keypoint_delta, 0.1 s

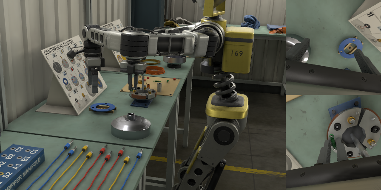R -32 500 1654, 0 100 1, 95 0 -31, 15. L -186 424 1414, 0 100 0, -25 0 97, 110. Base. Camera 560, 1 31 95, 100 -3 0

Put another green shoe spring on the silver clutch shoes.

R500498500493500503508500498 L500500500 B500500500
